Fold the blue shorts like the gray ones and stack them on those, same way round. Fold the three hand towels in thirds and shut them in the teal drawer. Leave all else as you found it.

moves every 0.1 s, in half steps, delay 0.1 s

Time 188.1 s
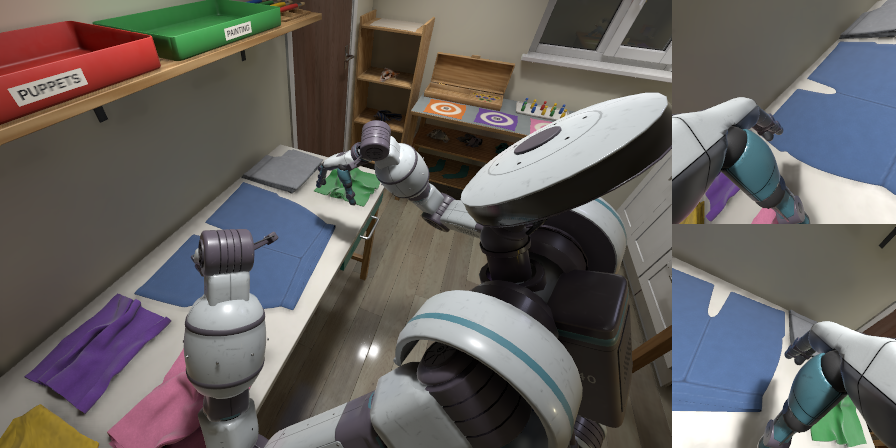C543 R509663459501600500426500567119t521486652i530630654m506630655e607687464 L440664363499600499574500433119t521514652i530370654m506370654e465697274

hold
R500494500 L500494500e499492496
R500480500e497484497 L500480500e495474489
R500462500e497468495 L500462500e494454483
R500448500500500502500e497456495 L500448500500500502500e492440484
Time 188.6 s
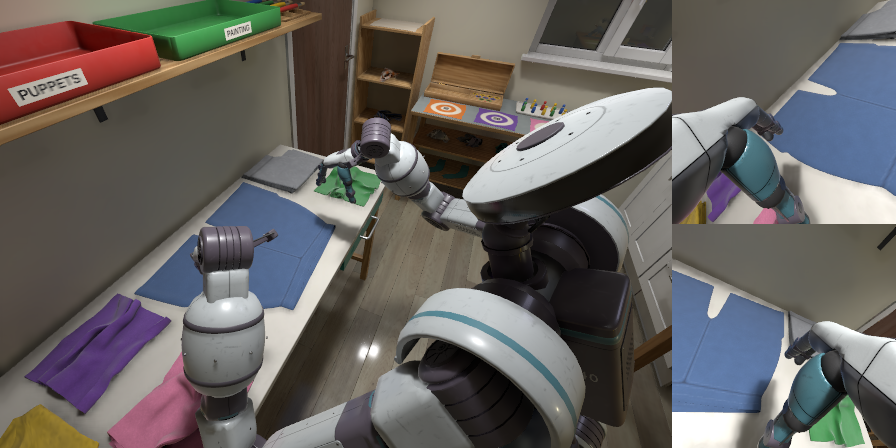C543 R509659459501600500426500567119t521486652i530630654m506630655e606684464 L440660363499600499574500433119t521514652i530370654m506370654e464692272

R500438500e490450494 L500438500e491434488
R500442500e492454492 L502442500e493438489
R500448500e496454491 L500450500502500500500e499442488
R500456500502500500500e499458490 L500456500e502446485
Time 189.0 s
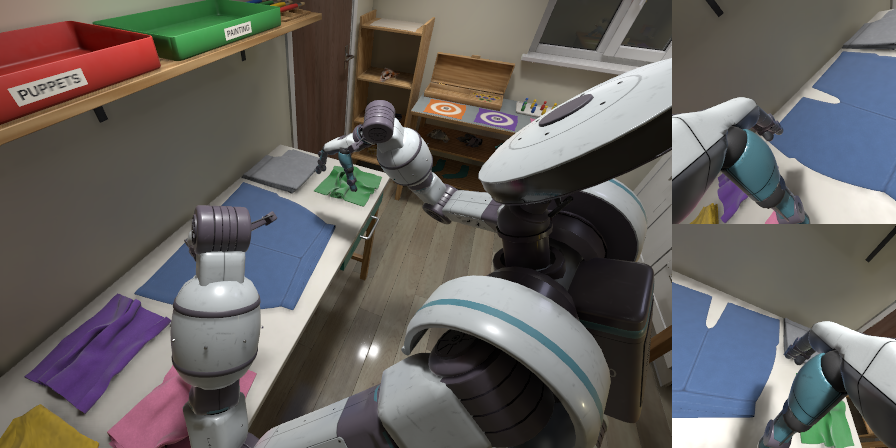C543 R509646459500600500426500567119t521486652i530630654m506630655e605674462 L440648363498600500574501433119t521514652i530370654m506370654e463678270

R500458500e501458489 L500458500e502448485
R500460500e501460487 L500458500e502446485
R500466500e504464484 L500466500e506448482
R500480500498500499500e511472479 L500480500500500498500e512454476
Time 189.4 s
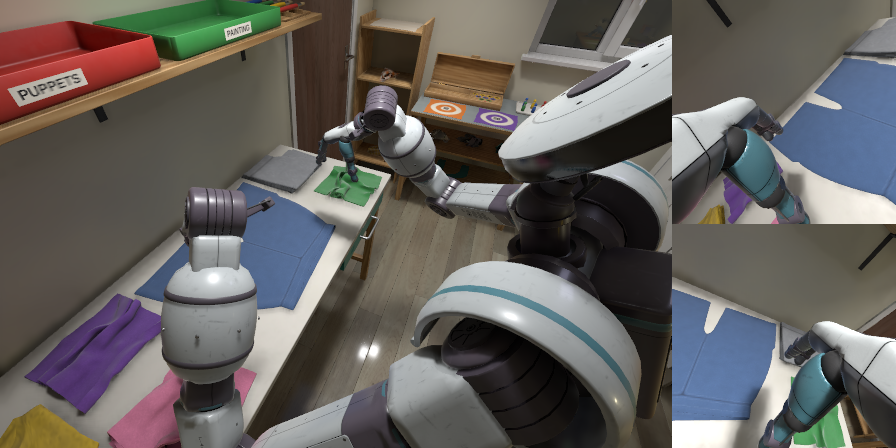C543 R509639459500600501426499567119t521486652i530630654m506630655e605667461 L440640363499600500574501433119t521514652i530370654m506370654e463670268

R500498498e510490481 L500498498e512472476
R500506498e505500488
Re500506498 L500506500
hold
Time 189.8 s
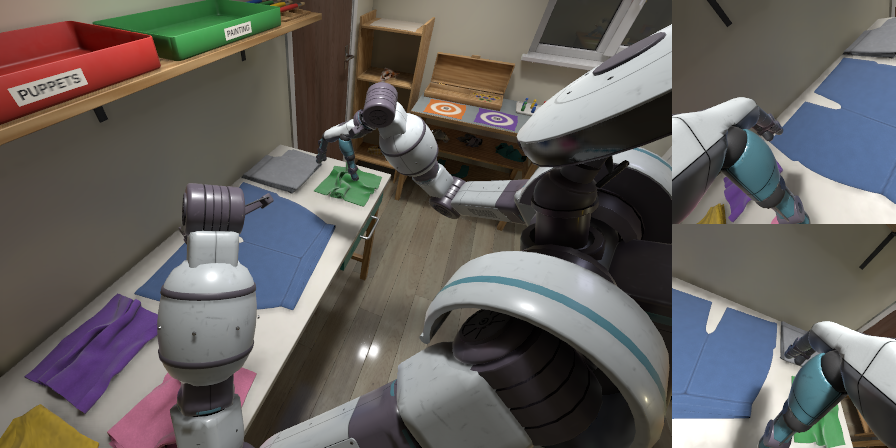C543 R509639459501600500426501567119t521486652i530630654m506630655e607664457 L440640363500600500574500433119t521514652i530370654m506370654e465664263

R500496502
hold
L502498500498500500500 B506496500
B516490500
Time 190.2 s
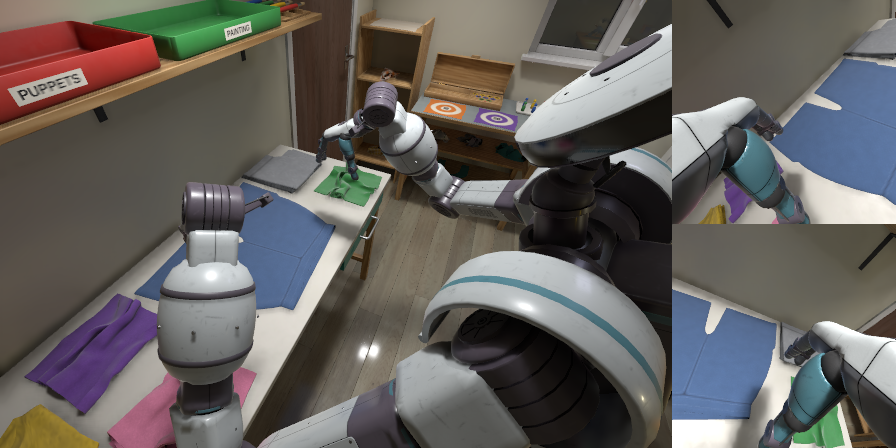C543 R509638459501600500426500567119t521486652i530630654m506630655e606664457 L440639363500600500574500433119t521514652i530370654m506370654e465664264

B528483500
B538476500
B546470500
L498502507 B552467500
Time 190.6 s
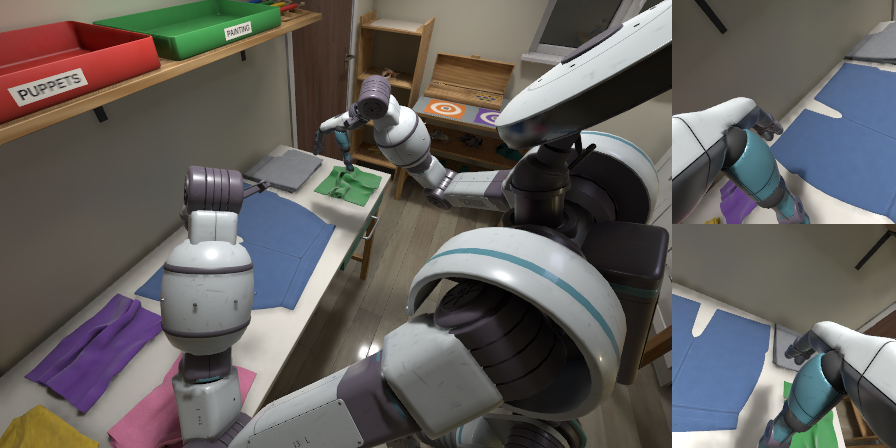C543 R504638476501600500426500567119t521486652i530630654m506630655e602664475 L435639380499600499574500433119t521514652i530370654m506370654e460663281

L500500502500500500500 B555465500
B555465500
B552467500
B547470500
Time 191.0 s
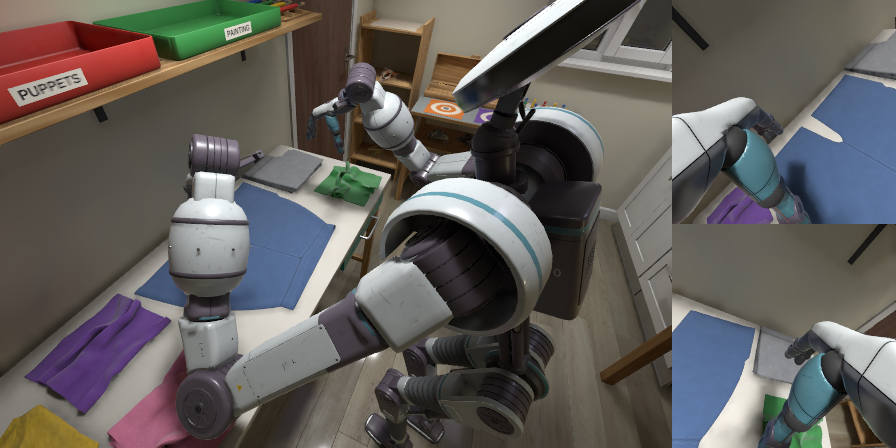C543 R498638499501600500426500567119t521486652i530630654m506630655e596664494 L429639403499600499574500433119t521514652i530370654m506370654e454663301

B540475500
B531480500
B520487499
hold
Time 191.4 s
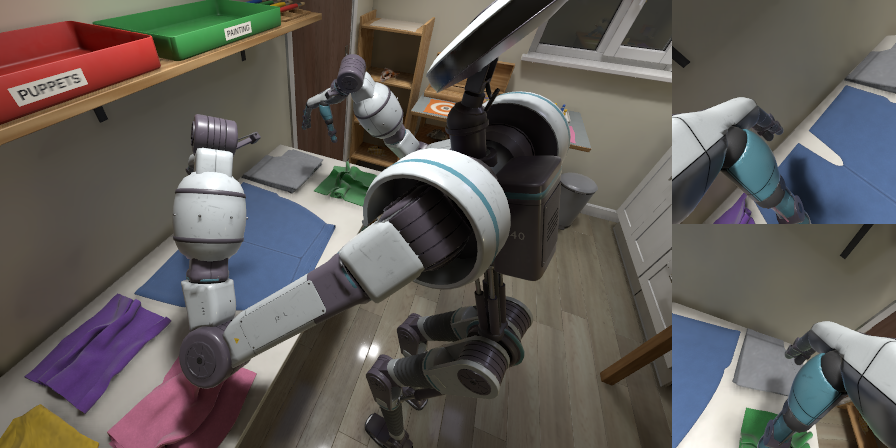C543 R492639519501600500426501567119t521486652i530630654m506630655e590664516 L423639423500600499574499433119t521514652i530370654m506370654e448663323

hold
hold
hold
hold
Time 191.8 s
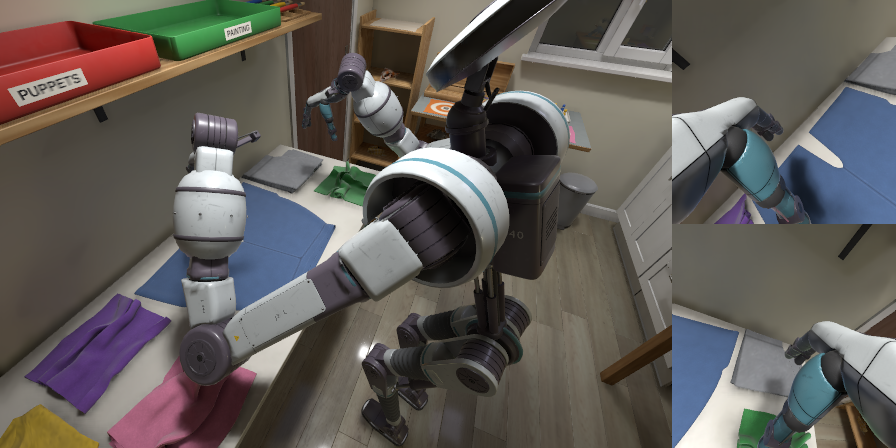C543 R493637517500600500426500567119t521486652i530630654m506630655e590664516 L424639421499600500574500433119t521514652i530370654m506370654e448663323

hold
hold
hold
hold
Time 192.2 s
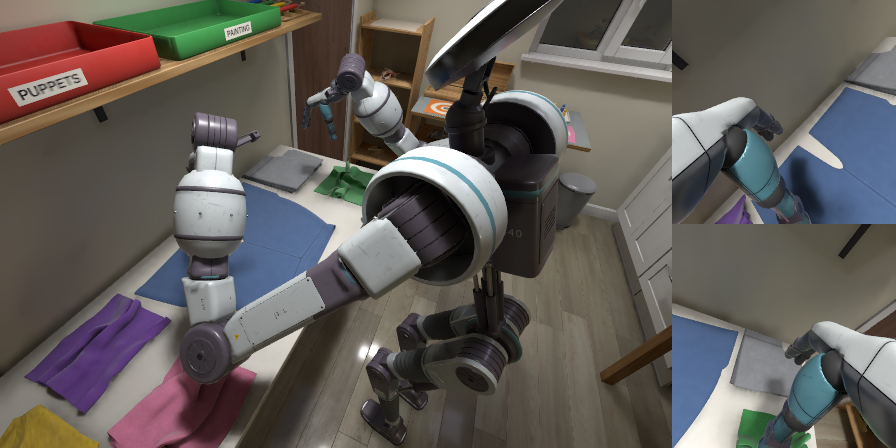C543 R493638518501600500426500567119t521486652i530630654m506630655e590664516 L424639422499600499574500433119t521514652i530370654m506370654e448663323

hold
hold
R497508482500492500500t500502500i500499500m500499500e512494507 L491506496500504500500t500498500i500501500m500501500e499494480
R495518458500484500500t500508502i500495501m500497500e527486518 L481514488500510500500t500492502i500505501m500503500e499484457
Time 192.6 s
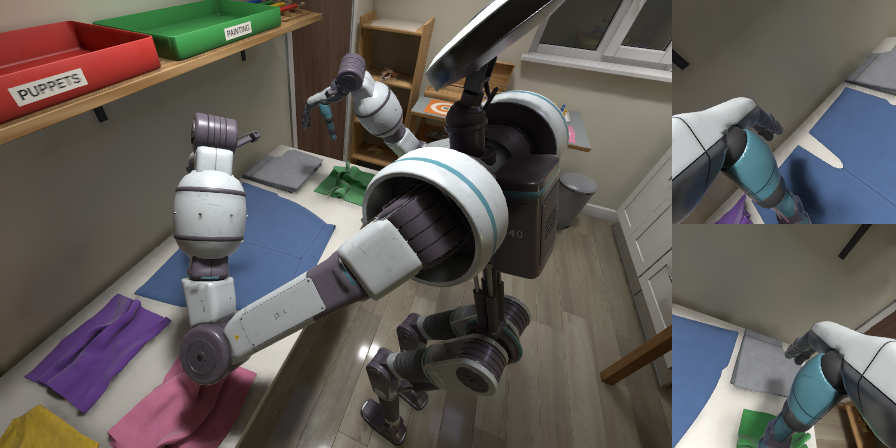C543 R492639517501600500425500566119t521487652i530629654m506630655e591664517 L423640422499600499573500432119t521513652i530371654m506370654e448663322

R493526432500476500500t500502501i500498501e540472529 L470522481500514500500t500498501i500502501e501474432
R491530416500470500500t500507501i500495501e547458538 L465526478502516500500t500493501i500505501e503468421
R491534409498468500500t500517503i500489503m500495501e545452538 L463528476502518500500t500483503i500511503m500505501e509476430
R492538411498466500500t500503500i500496500m500497500e525478518 L461530477502520500500t500497500i500504500m500503500
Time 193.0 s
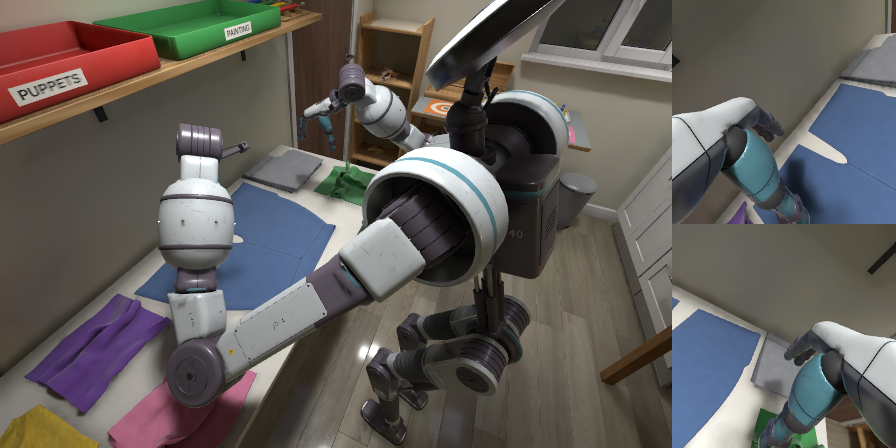C543 R491644503501600501415500552112t522493653i530624655m506627655e597659522 L417644418499600499567500425112t522506653i530376655m506373654e448658311

R492538413496466501500t500500499i500498499m500496500e505510497 L462532479502520500500t500500499i500502499m500505500
R490538412496466501500t500496498m500496499e494528483 L462534479502520500500t500504498m500504499
R488536412498466500500t500501499i500498499m500496500e491528480 L462534479502518500500t500499499i500502499m500505500
R488536412498466500500t500504500i500496500m500495500e488526478 L461532477500518500500t500496500i500504500m500505500
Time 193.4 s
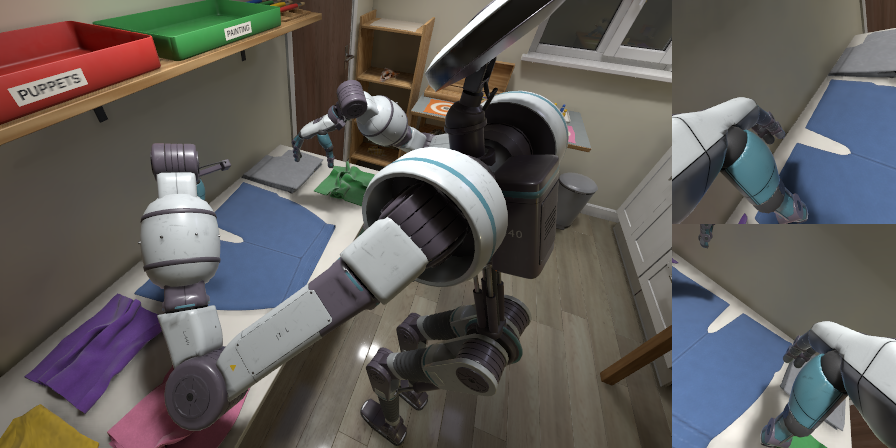C543 R489651485501600501405500530103t522497653i530620655m506622654e599658523 L409650414500600500555500416103t522502653i530380655m506379654e451658302

R490538414498466500500t500504500i500495500m500495500e488528478 L462534479500520500500t500496500i500505500m500505500
R491538416498466500500t500505500i500495500m500495500e486528479 L462534481500520500500t500495500i500505500m500505500
R490536420498468500500t500505500i500495500m500495500e484526479 L463534483500518500500t500495500i500505500m500505500
R490536420498468500500t500505500i500495500m500495500e482524480 L463534483502518500500t500495500i500505500m500505500
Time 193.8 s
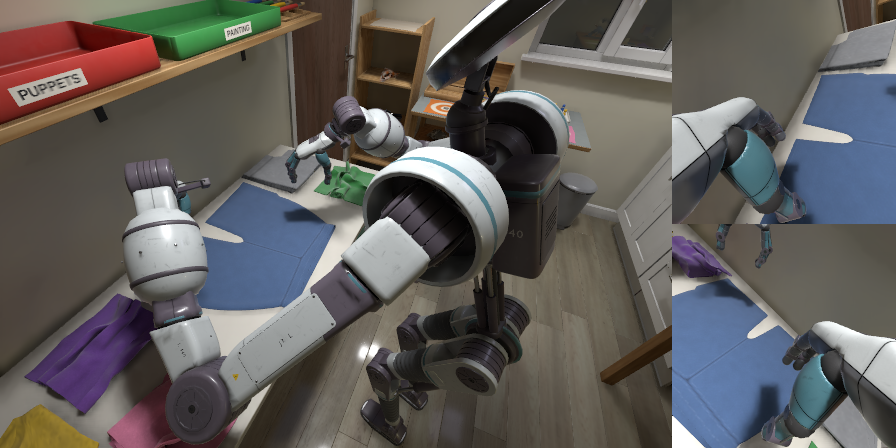C543 R486660465500600501400500504090t522504653i530613655m506615654e595664517 L401658410500600499541499409090t522496653i530387655m506386654e453657297

R490538420498466500500t500505500i500495500m500495500 L463536483502518500500t500496500i500505500m500505500
R490538420498466500500t500505500i500495500m500495500 L462536481500518502500t500495500i500505500m500505500
R490536422498466500500t500505500i500495500m500495500 L463536483500520502500t500495500i500505500m500505500
R491536424498468500500t500504500i500495500m500495500 L463536485500520500500t500495500i500505500m500505500
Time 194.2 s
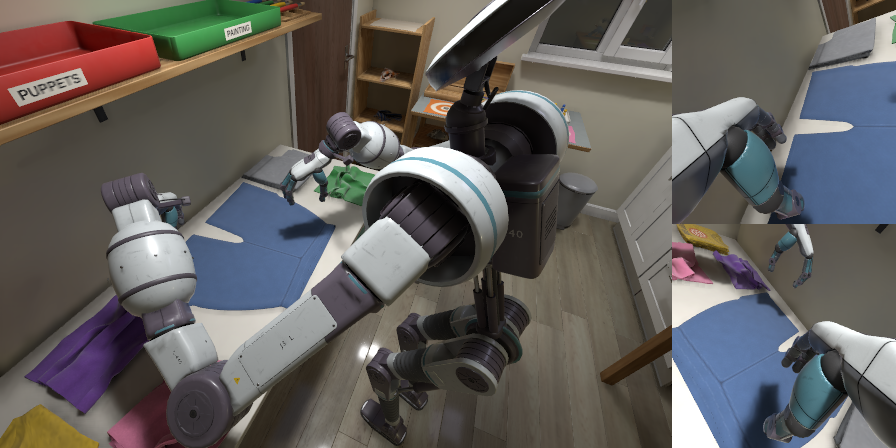C543 R484668449500600501402501479078t522509653i530607655m506609654e590669513 L393666406500600500528500404078t522491653i530393655m506392654e454657295

R489536424498468500500t500504500i500496500m500495500 L464536487500518500500t500496500i500504500m500505500
R489538424498466500500t500504500i500496500m500495500 L464536487500518500500t500496500i500503500m500501500
R489538424498466500500t500501500i500499500m500499500 L465538484500520500500t500484499i500510499m500505499
R489538426498466500500t500509500i500493500m500497500 L465538484500520500500t500498500i500503500m500503500
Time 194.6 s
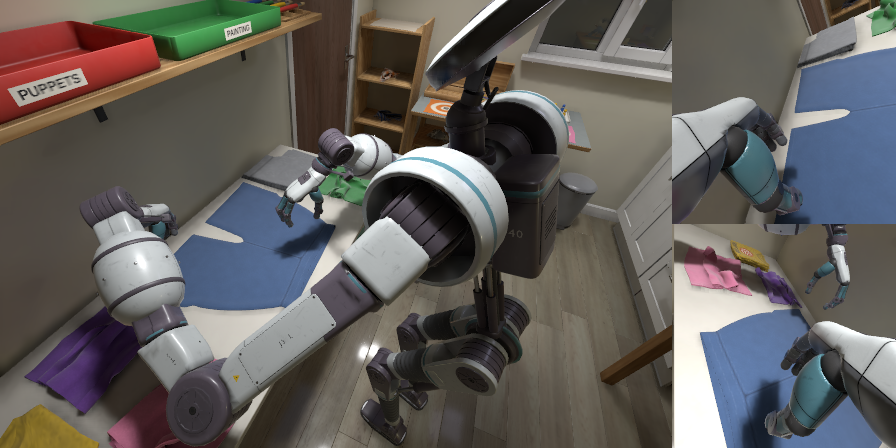C543 R482675435500600500409500459069t522513653i530602655m506604654e585672509 L386672403500600500516500401070t522487653i530397655m506395654e454657296

R489538426500466500500t500501500i500499500m500499500 L464540487500520500500t500498500i500502500m500502500
R490538428500466500500t500503500i500497500m500495500 L464540489500518500500t500495500i500505500m500504500
R490536428498466500500t500502500i500498500m500498500 L464540489500518502500t500501500i500501500
R490536430498464500500t500511499i500492499m500496499 L466540488500520502500t500501500i500501500m500501500
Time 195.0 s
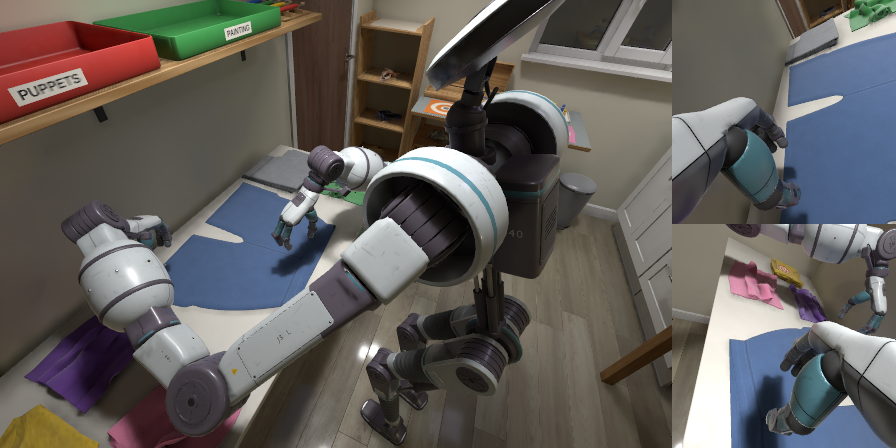C543 R480683419500600501422501438063t522517653i530599655m506601655e578675503 L379681400501600500502500400056t522479653i530404654m506400654e452658300

R490538430498464500500t500501500i500498500m500498500 L464542489500520500500t500503500m500502500
R488538431498466500500t500502500i500498500m500498500 L464542489500518500500t500499500i500501500
R489538433498466500500t500510499i500493500m500495500 L465542490498518500500t500499500i500501500m500500501
R489538433498466500500t500501500i500499500m500498500 L466544490498520500500t500492500i500505500m500502500
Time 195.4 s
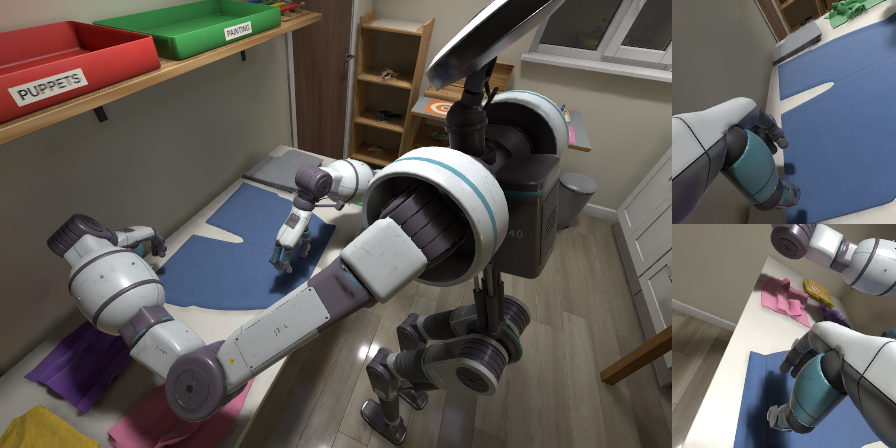C543 R477692403500600500443500418052t522523653i530594654m506598654e568677495 L370691398501600500486500401057t522480653i530404654m506402654e449658307

R489538435500466500500i500499500 L465544490500520502500t500499500i500501500m500501500
R490536437500468500500i500503500m500498500 L467542492500518502500t500498500i500502500m500505500
R492528451498474500500t500498500i500501500m500497500 L474534494498514500500t500495500i500504500m500503500
R495520464498482500500 L483524496498510500500t499500500i500501500m500501500
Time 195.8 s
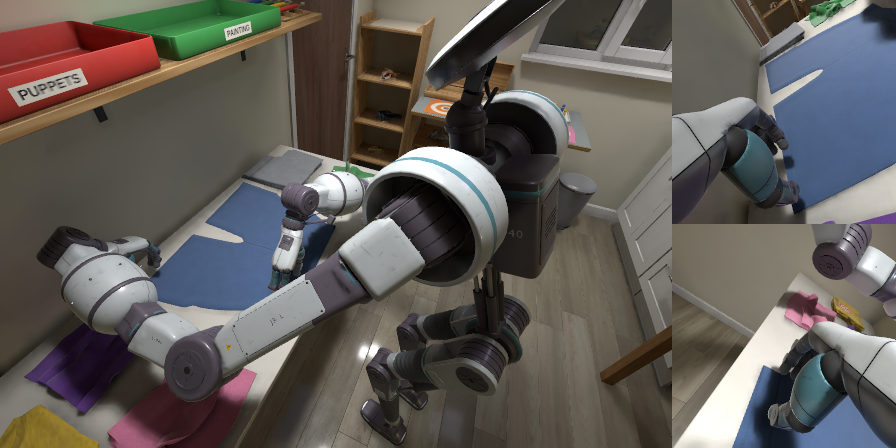C543 R475699390500600500462500407050t521523653i530593654m506594654e560678488 L363699396501600500473501404050t522477653i530407654m506406654e446657315

R498510484498490500500 L491510498t500499500m500501500
R501504496500496500500 L498502499t500503500
hold
Lt500501500
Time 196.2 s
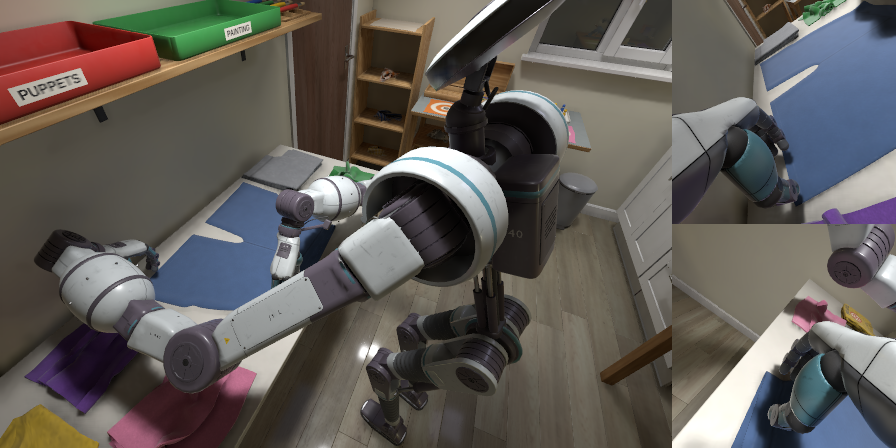C543 R475701388500600500467500406050t521523653i530593654m506593654e558678487 L362700395500600500471500404050t521477653i530407654m506406654e445656316

L500502500
R500508500 L502510501
R500516500 L506518500
R500522500 L508522500
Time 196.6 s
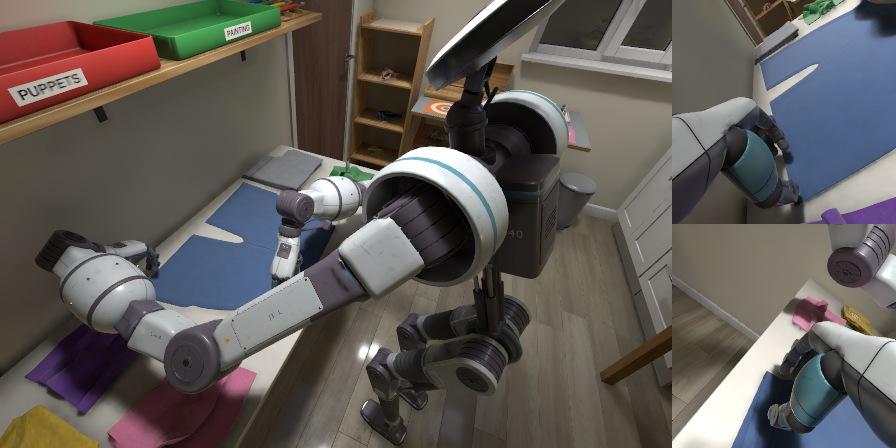C543 R475702388500600500467500406050t521523653i530593654m506593654e559678487 L363702396500600500471500404050t521477653i530407654m506406654e445657316

R498522500 L508520498
R500522500 L508522498
R500520502 L506522499
R500512502 L504512501
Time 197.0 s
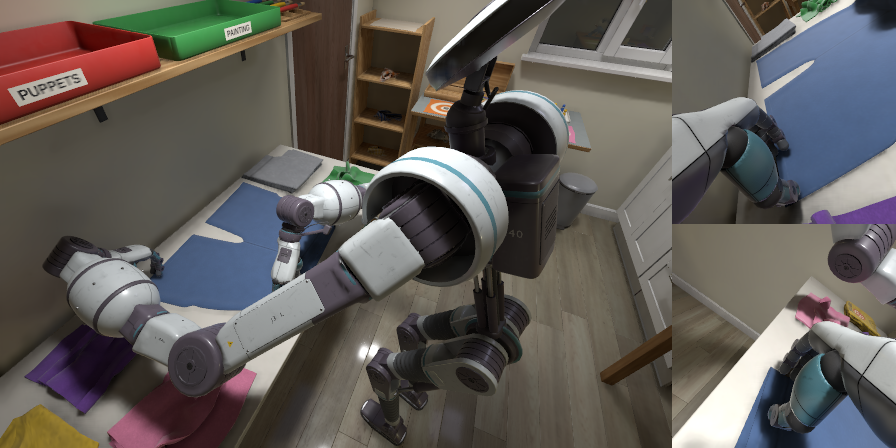C543 R475706388500600500467500406050t521523653i530593654m506593654e560679486 L364706395500600500471500404050t521477653i530407654m506406654e447659315

hold
L500500500
hold
hold
hold
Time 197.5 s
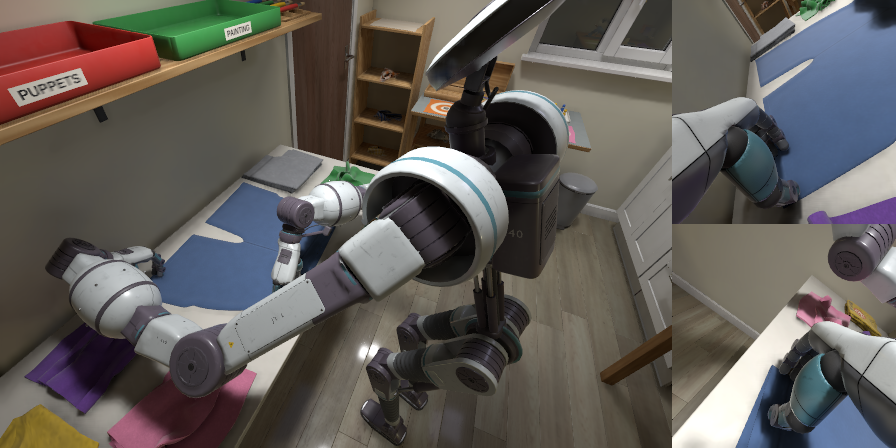C543 R475707388500600500467500406050t521523653i530593654m506593654e561680486 L364707395500600500471500404050t521477653i530407654m506406654e447659315

R500502500
R500504500 L500504500
R500506500 L500506500
R500506500 L500508500
R500506500 L500506500
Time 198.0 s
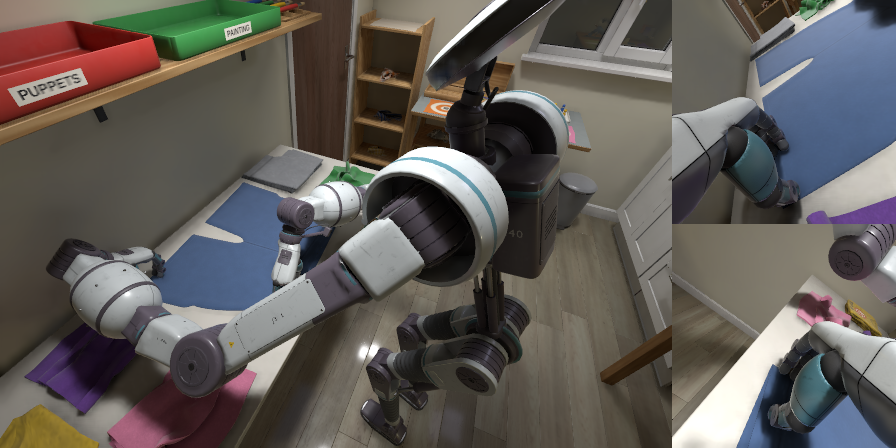C543 R475708388500600500467500406050t521523653i530593654m506593654e561680486 L364708395500600500471500404050t521477653i530407654m506407654e447660316

R500506500 L500506500
R500508500 L500508500m499500500
R498508500 Li500499500
R498506500
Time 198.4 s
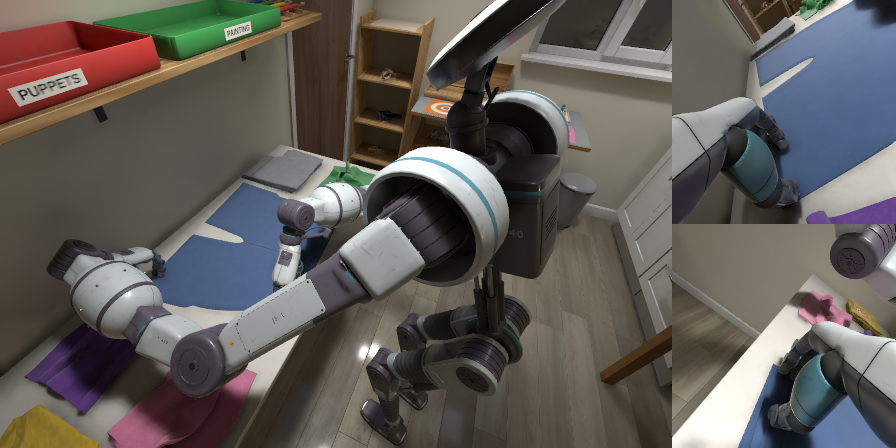C543 R475710388500600500467500406050t521523653i530593654m506593654e562681486 L364708395500600500471500404050t521478653i530408654m506407654e447660316

R498506500 L500506498
Li501499501
Rt500500501 Lm500500501
hold
Rm499501501
hold
Rt500502500i500498501m500498501 L500508500t500499500i500502500m500501500
R499506502t501512498i500494499m500497499 L500508502t501491499i500507499m500504499
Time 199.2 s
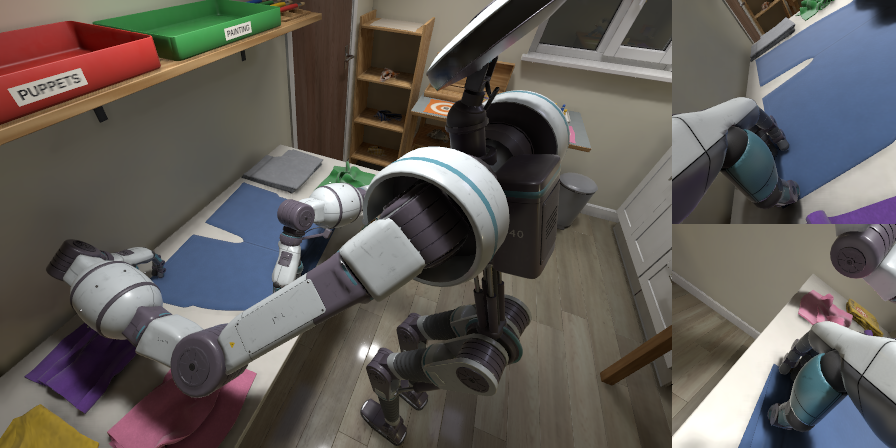C543 R475710388500600500467500406049t521523654i530593655m506593654e561681486 L364708395500600501471501404050t521477653i530408655m506407655e447660316

R499506504t502525494i500485497m500493498 L501508504t502479496i500515497m500507498
R501506506t503537489i500478494m500488496 L501506504t503466491i500522494m500512497
R501504504t503533489i500480495m501488497 L501506504t503467490i500522494m500512497
R501502504t502520493i500486496m501490498 L501504504i499516496m500511498
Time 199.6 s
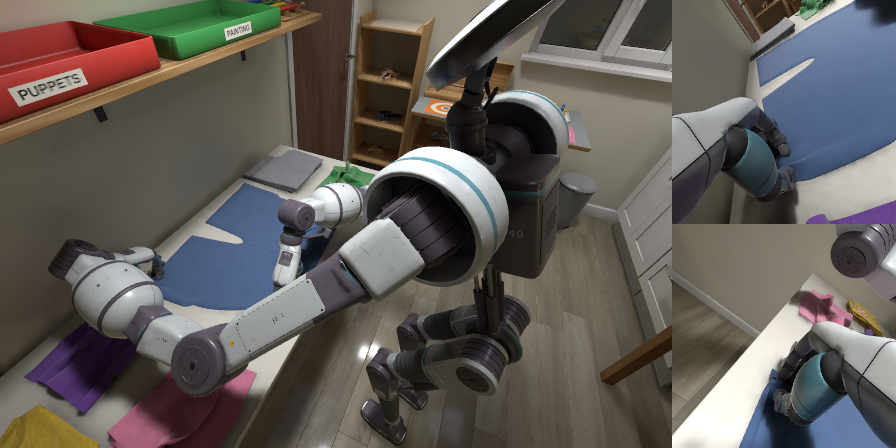C543 R475710389500600500467500406004t523553646i530575651m506581651e562681487 L365709396500600500471500404006t524449647i530426651m506418652e447660316

R501502504i500489498m500493500 L501504504t501487496i499512497m500508499
R501504504t501508498i500490498 L501506504t501491498
R501506504t501510497i499489497m500495500 L501506504t501492498i500510497m500504500
R501506504500500500500t501508499i499490498 L501508504t500496500i500508499m500503501
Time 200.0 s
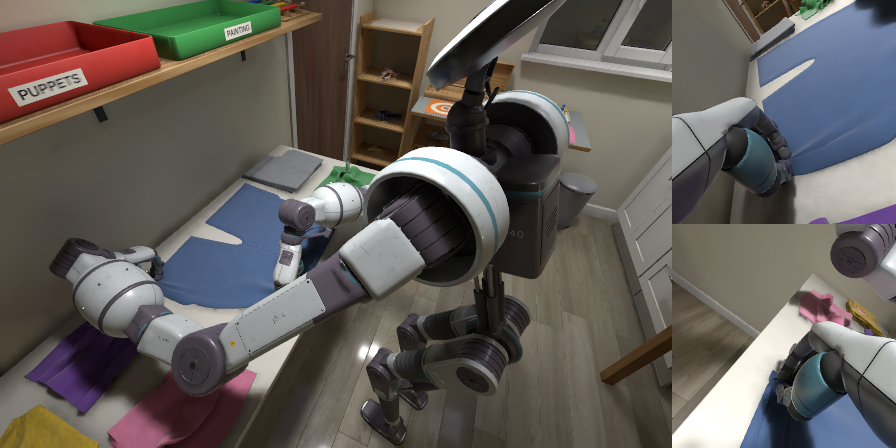C543 R476710389500600500467500406001t523553647i530575652m506577652e563681487 L365709397500600500471500404002t523448648i529427652m506425651e447660316

R501506506t501506499i500491498m500496500 L501508506
Rt501504499i500492498 Lt500498500i500506499
R500508508t502512496i500487496m500493499 L501508506t501491497i500509497m500504499
Rt501511496i500488496 L500508506t500492498i500508498m500503500
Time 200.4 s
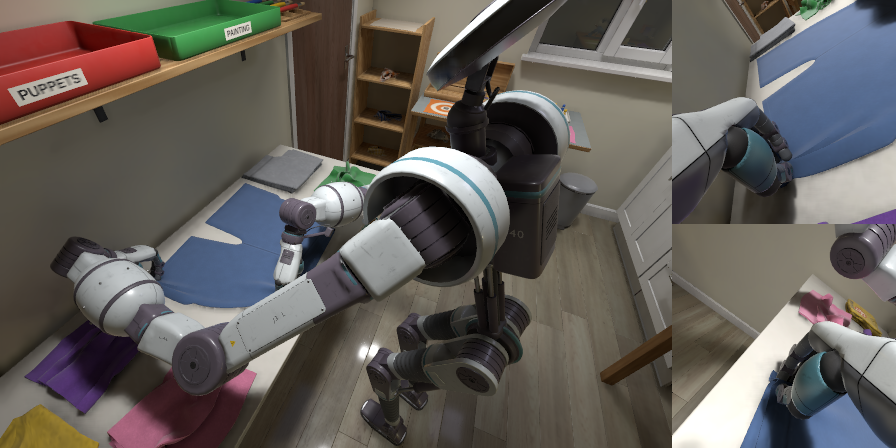C543 R476710390500600499467499406001t523553649i529574653m506575653e564681488 L365708398500600500471500404002t523450650i529429653m506427652e447660317

R502506508t502519492i500482494m500492497 L500508506t502483494i500513495m501506498
R502506508t503522490i500480492m500491496 L501508506t503476490i500518493m501508497
Rt503523490 L501508506t503474489i499520492m501508497
R500508506i499480492m501491496 L501508506i499520492
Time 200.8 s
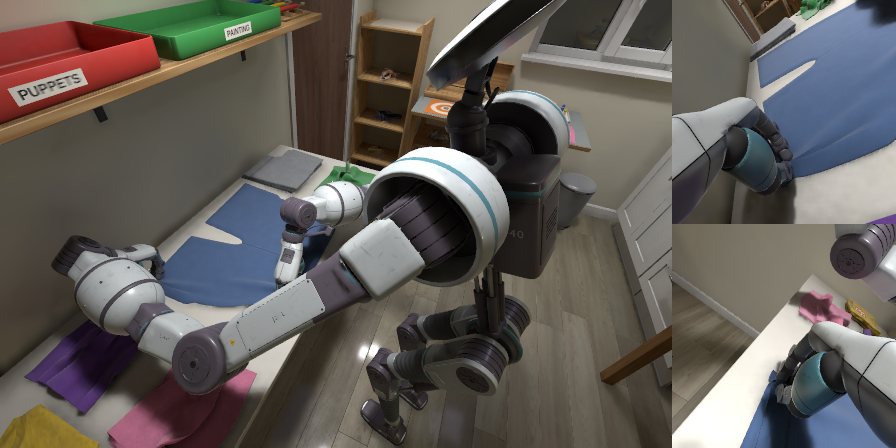C543 R476710391500600499467499406000t523553649i531573653m505573653e564681488 L366708398500600500471500404000t523449650i530430653m506431652e447660317

R502506508t503523489m501491497 L501508506t503474488i499521491m500507497
R502506508t503524489i499479492m501490497 L502508508t503473488i500522491m500507497
R500508506
Ri499478492 L499508504m500507498
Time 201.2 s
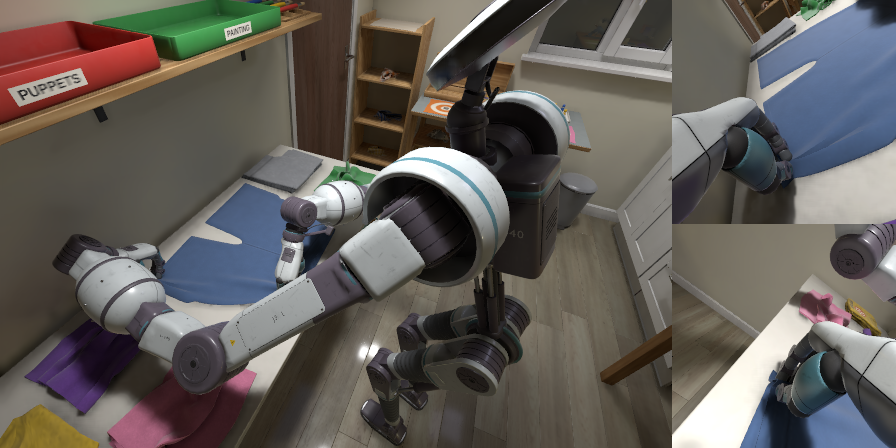C543 R476710392500600499467499406000t523553650i531573654m506572653e565680489 L366708399500600500471500404000t522449650i527430654m506432652e447660317

R501506504t503525488i499478491m500490495 L499506502t504472487i502523490
Rm500489496 Lm500507497
Rt503526488i499478491 Li501524490m501507497
Lt503472487
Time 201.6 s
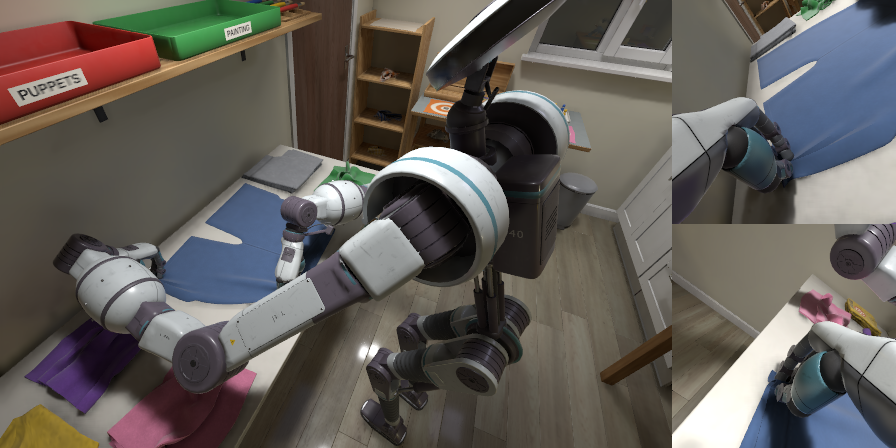C543 R477710392500600499467499406000t524553650i531573654m505571653e565680489 L366708399500600500471500404000t523447650i532430654m506435651e447660318

Ri498477491
R499508502t503527487m501489495 Lm500507497
Ri498477490
Lt503472487
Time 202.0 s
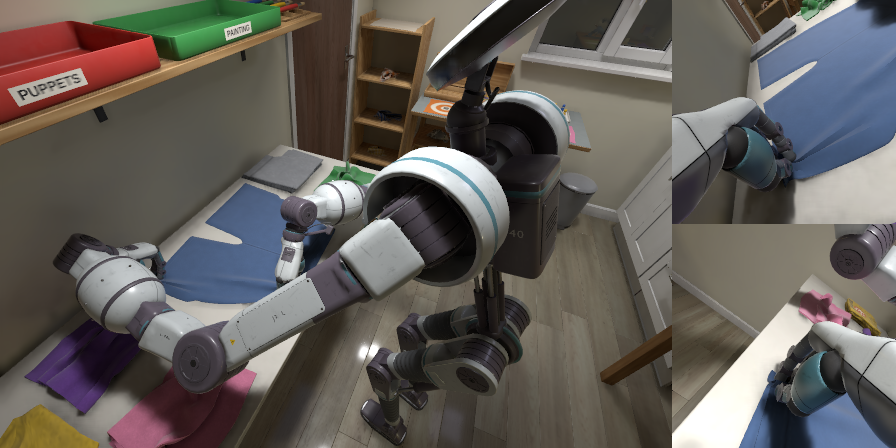C543 R476710392500600499467499406000t524553650i531572654m506571654e565680489 L366708399500600500471500404000t523446650i535433654m506435652e447660318

Rt502528487i498477490
Li494521490
Li495518492m501509496
Rm501489495
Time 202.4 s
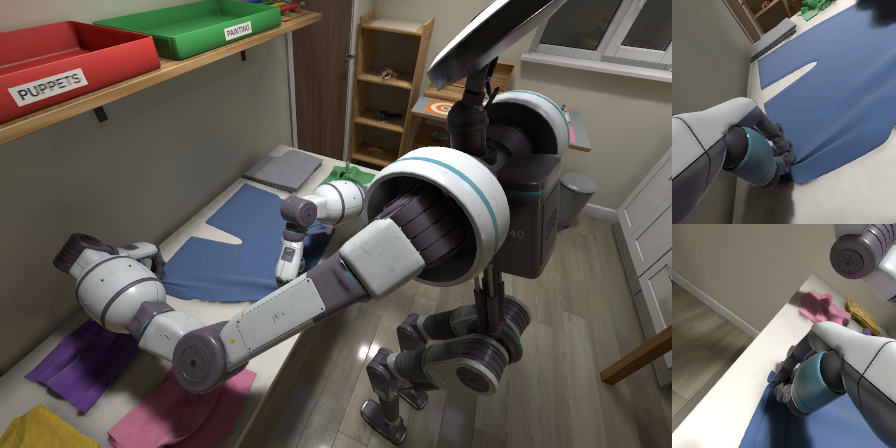C543 R476710392500600499467499406000t524553651i533571654m506570654e565680489 L366708400500600500471500404000t522440648i533436653m506434653e447660317

Li496519491
Lt505478489i498522490
hold
hold
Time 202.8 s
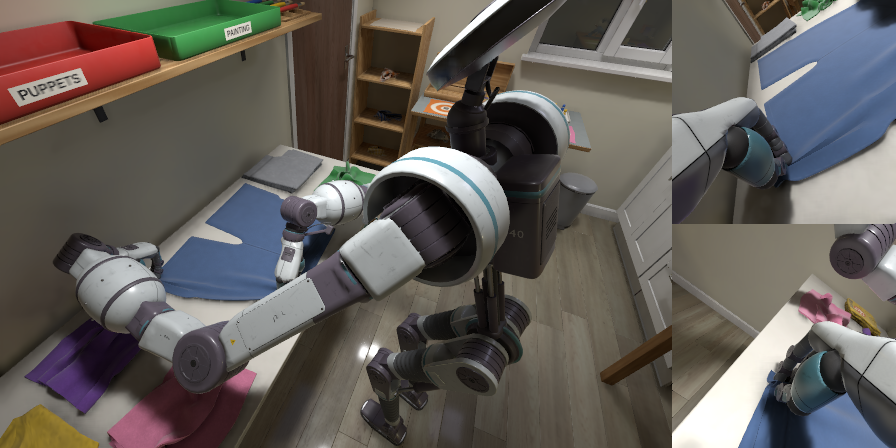C543 R476710392500600499467499406000t524553651i533571654m506570654e565680489 L366707400500600500471500404000t517440648i528435654m506433653e447660317

Lm500511495
hold
Lm501511495
L500504500t508477489i499521490
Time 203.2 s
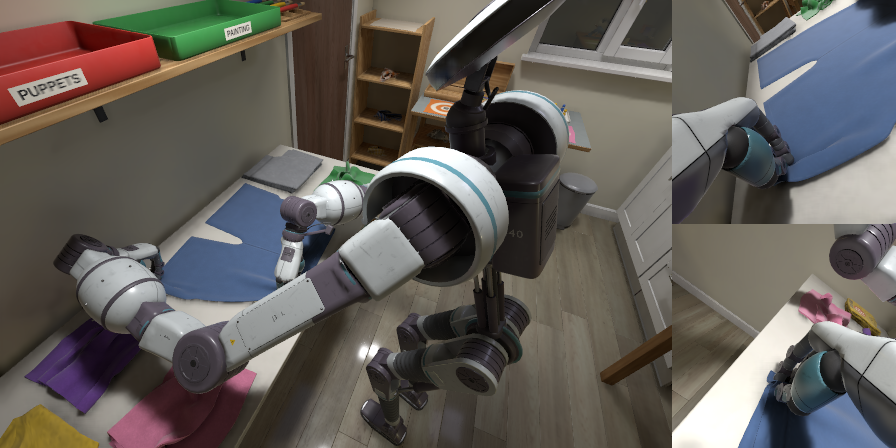C543 R476710392500600499467499406000t524553651i533571654m506570654e565680489 L366708400500600500471500404000t517440648i530436654m505434654e447661318

R500504502 L500500502
R503498503 L501488506500502502500i499522489
R504488507 L505474511501502504500
R505478511502502500500 L506458517501502504500m501512494
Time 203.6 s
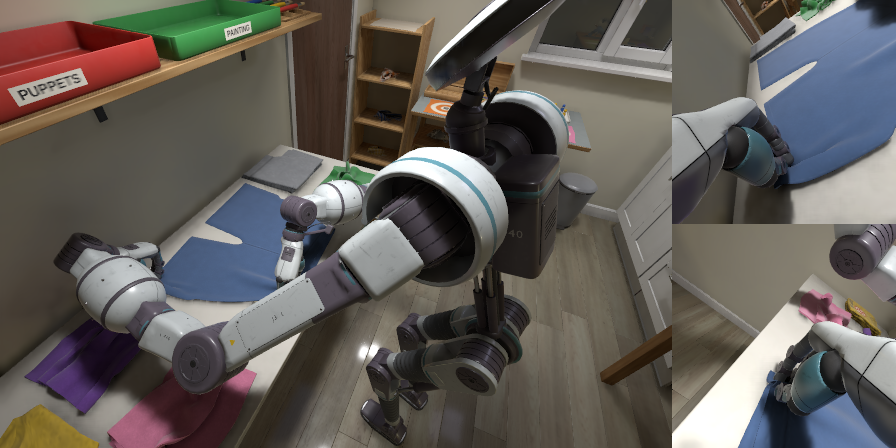C543 R477709393500600500467500406000t524553651i533571654m506570653e565680489 L366706401499600500470500405000t518440649i530436654m506433654e447660317

R505472513t502528486 L510450522501502504500
R505470513 L510448524503504505500
R505476511 L510458522
R501488506 L505478513
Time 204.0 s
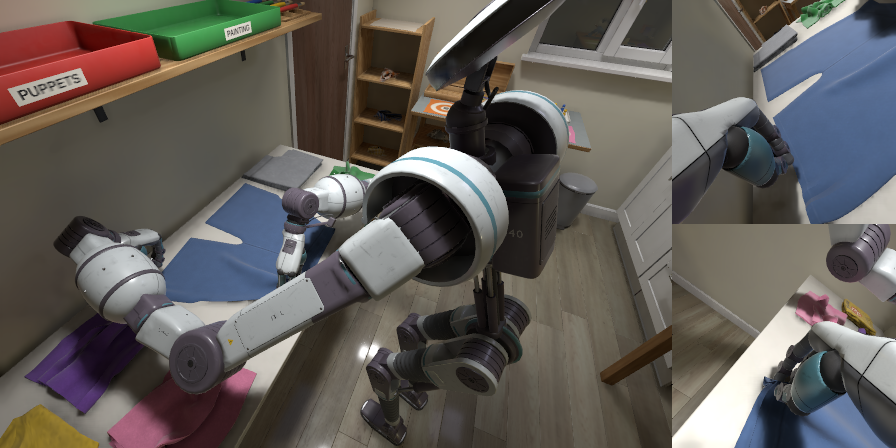C543 R478703395500600500466500406000t524553651i533571654m506569653e564678492 L368696405495600502468500405000t518440649i530436654m506433654e446659317

L501496506500500500500
L500504500
Lt507480490i499520491m500511495
Lt506486493i500515493m500508496
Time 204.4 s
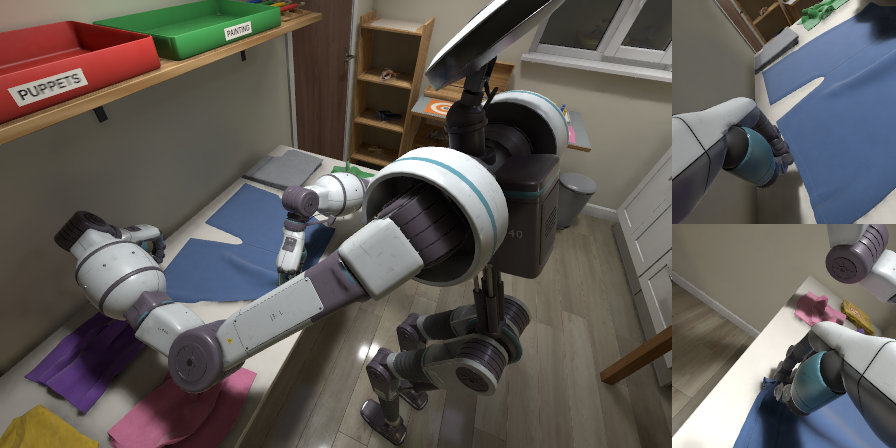C543 R478703396500600501466500406000t524553651i533571654m506569653e564678492 L368695406495600502468500405000t518440649i530436654m506433654e446659317

Lt505489495i500513495m500506497
L501502498t503499498i500505498m500501499
R500500500 L502504493500498498500t502510502i499496501m499497500
L503506489t501519503i500488502m499491501
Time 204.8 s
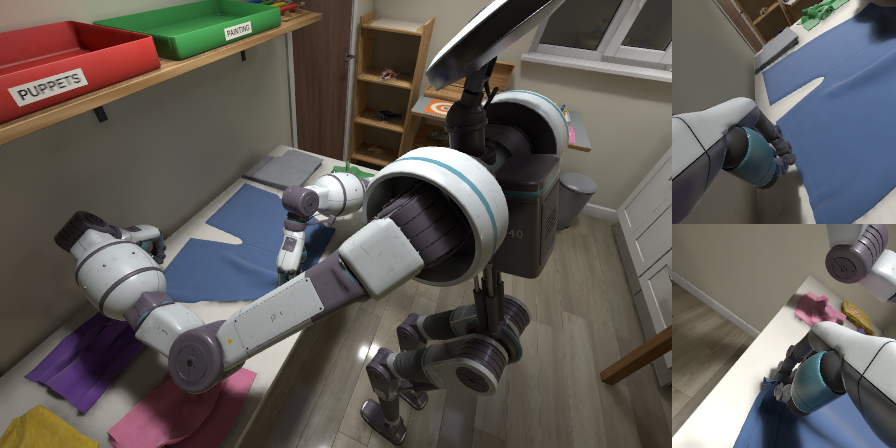C543 R478703396500600500466500406000t524553651i533571654m506569653e564677492 L369695406496600502469500405000t518442648i532436654m505433654e446659317

L503508489501498498500t501515503i500491502m500494501
L503508489501498498500t501513502i500491501m501493501
L504508491501498496500t501505501i499496500m501497500
L506508490t501506501i499494500m501495500
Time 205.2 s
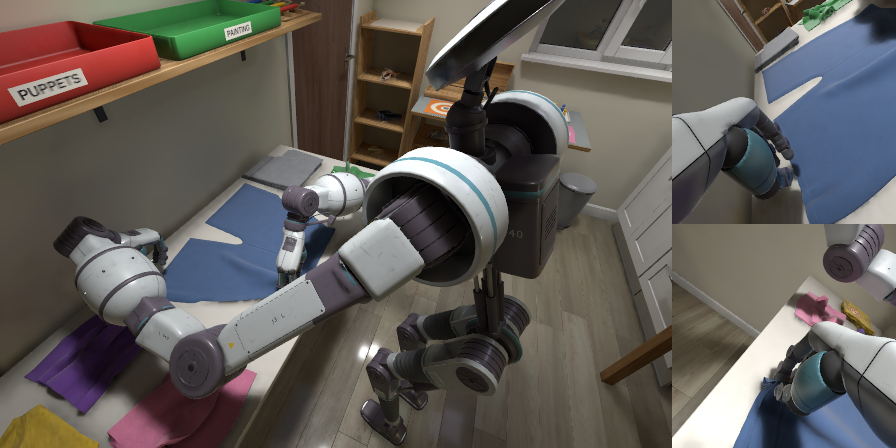C543 R478703396500600500466500406000t524553651i533571654m506569653e564677492 L369697403497600502470501405012t519459652i532426656m505425655e447659315

L506510490501498498500t501503501i499497500m500497500
L503512489501498498500t501505501i499495500m500495500
L503510489501498496500t501502501i499498500m500498500
L504510491t500505500i500495499m500495499
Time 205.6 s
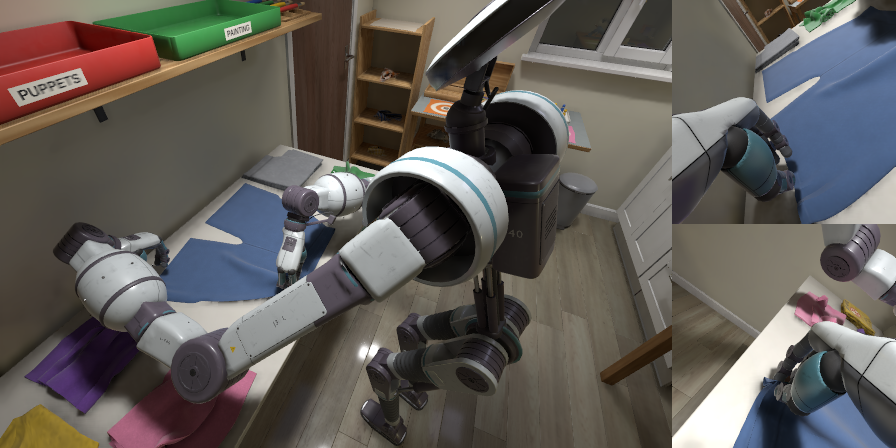C543 R478703396500600500466500406000t524553651i533571654m506569653e564677492 L370699401499600503471503404023t521464653i531421656m505421655e448660313

L504510491500498498500t501501500i499499499m501499499
L504512493500498498500t500504500i500496499m501496499
L504510491t501501500i500499500m501499500
L504510491t500505500i500495500m500495500
